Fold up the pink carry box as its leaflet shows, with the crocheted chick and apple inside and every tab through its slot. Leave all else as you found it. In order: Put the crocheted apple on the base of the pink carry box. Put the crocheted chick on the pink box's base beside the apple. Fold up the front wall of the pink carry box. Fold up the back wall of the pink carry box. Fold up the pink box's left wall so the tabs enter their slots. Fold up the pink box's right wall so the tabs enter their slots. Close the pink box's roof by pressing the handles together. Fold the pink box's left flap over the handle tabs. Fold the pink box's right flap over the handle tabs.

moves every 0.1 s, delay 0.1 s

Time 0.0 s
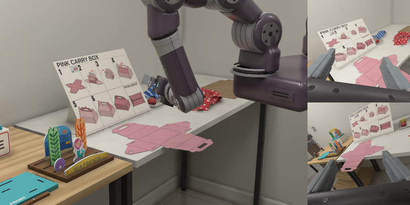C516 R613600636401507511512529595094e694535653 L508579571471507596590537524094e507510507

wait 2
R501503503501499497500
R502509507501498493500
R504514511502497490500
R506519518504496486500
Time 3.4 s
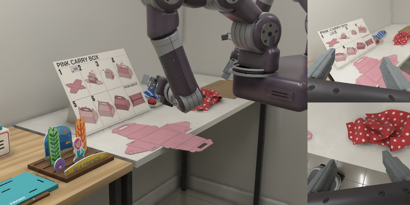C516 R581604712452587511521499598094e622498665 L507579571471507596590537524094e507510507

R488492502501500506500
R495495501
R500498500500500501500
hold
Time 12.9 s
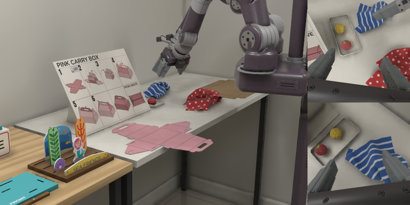C516 R507615770446582482468501595094e570511753 L519602721469575559589500546094e561501657

B510484514
B504492507
hold
hold
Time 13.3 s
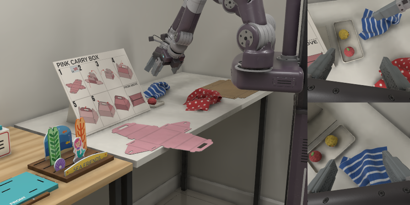C516 R501614772447582480465500594094e566511756 L516602723467575558587500549094e560501660

hold
hold
L499503501500500500464
L493517504
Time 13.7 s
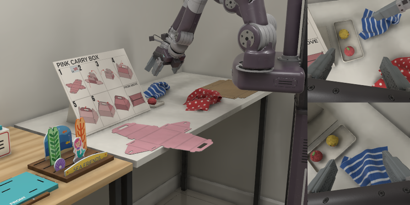C516 R502614772447582480465500594094e566512757 L516602723467575558587500549094e560502661

R501498498 L487531507
L483538508
L483539508
L484538509
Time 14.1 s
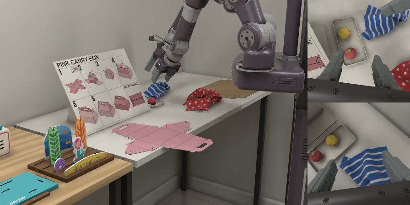C516 R502614772447582480465500594094e566512756 L511614726468575558587500549058e554512666

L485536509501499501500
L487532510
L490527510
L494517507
